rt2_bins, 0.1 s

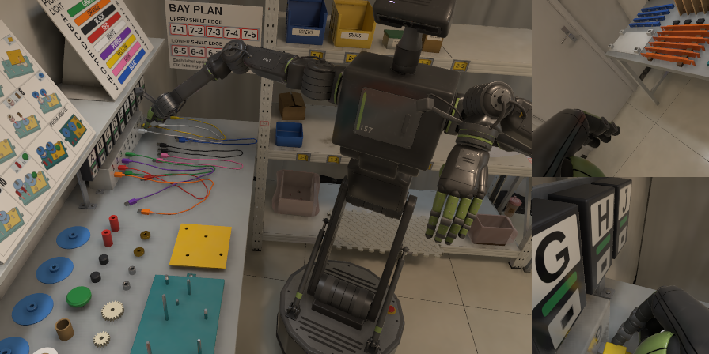R 50 -880 47, 19 -51 -84, -91 -41 4, 0, tips 14 37 124, 16 59 125, 7 45 62, -10 43 56, -22 42 51. L 459 178 373, 0 0 -100, -100 0 0, 96, tips 15 12 123, 21 -106 124, 4 -106 125, -13 -107 122, -28 -104 102. Base. Camera 1153 124 889, -73 -32 -60, -44 90 6

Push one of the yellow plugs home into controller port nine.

0 126 129 128 128 128 128 255 126 119 131 127 139 131 128 128 128 128 128 128 128 128 128 128 128 128 128 128 128 0 128 128 128 128 128 128 128 128 128 128 128 128 128 128 128 128 128 128
